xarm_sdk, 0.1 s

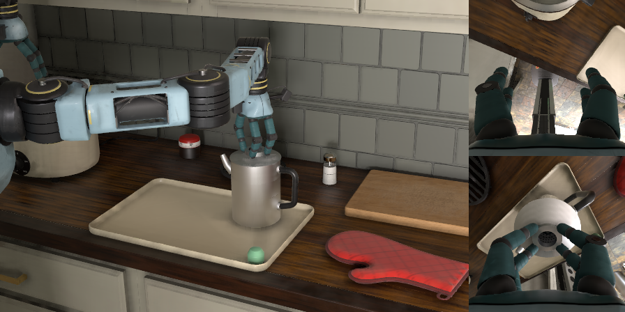R 416 -591 180, 1 0 -100, -88 -47 -1, 27, tips 19 -20 131, 19 23 131, -19 23 131, -19 -22 131. L 514 -23 335, 0 0 -100, 0 -100 0, 112, tips 19 66 131, 19 -66 131, -19 -66 131, -19 66 131. Camera -1110 -629 773, 93 5 -37, 4 -100 -3
right.set_servo_cartesian([415.9, -591.5, 180.1, -179.5, -0.3, -61.9])
right.set_gripper_position(202)
right.move_thumb(19.0, -20.2, 130.9)
right.move_index(18.6, 22.5, 130.8)
right.move_middle(-18.6, 22.7, 130.8)
right.move_ring(-18.6, -22.1, 130.7)
left.set_servo_cartesian([514.0, -23.1, 335.3, -179.9, 0.1, 0.0])
left.set_gripper_position(850)
left.move_thumb(18.6, 66.1, 131.0)
left.move_index(18.6, -66.1, 131.0)
left.move_middle(-18.6, -66.1, 131.0)
left.move_ring(-18.6, 66.1, 131.0)

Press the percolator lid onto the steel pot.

right.set_servo_cartesian([415.7, -591.4, 170.8, -179.6, -0.2, -61.9])
right.set_gripper_position(89)
right.move_thumb(18.1, -9.4, 127.7)
right.move_index(18.6, 6.7, 125.9)
right.move_middle(-18.6, 6.9, 125.9)
right.move_ring(-18.6, -7.5, 126.6)
left.set_servo_cartesian([514.0, -22.9, 335.2, -179.9, 0.1, 0.0])
